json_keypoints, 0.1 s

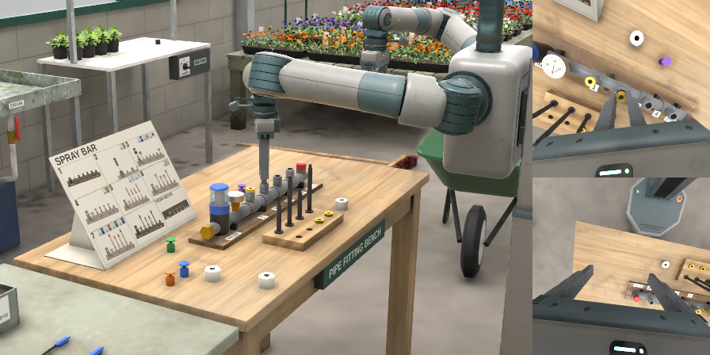R 440 -282 268, 0 0 -100, 0 100 0, 128. L 646 58 115, 0 0 -100, 50 -87 0, 23. Base. Camera -354 2110 842, 41 -86 -31, -90 -44 0
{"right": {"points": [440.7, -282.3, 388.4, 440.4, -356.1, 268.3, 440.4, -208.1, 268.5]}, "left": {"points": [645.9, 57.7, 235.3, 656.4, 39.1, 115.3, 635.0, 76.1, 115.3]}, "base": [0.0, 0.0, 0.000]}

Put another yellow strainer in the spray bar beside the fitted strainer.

{"right": {"points": [440.5, -282.3, 388.1, 440.4, -356.2, 268.1, 440.4, -208.2, 268.2]}, "left": {"points": [645.4, 57.4, 221.4, 650.4, 48.5, 101.4, 640.4, 65.8, 101.4]}, "base": [-0.2, 0.2, 0.000]}
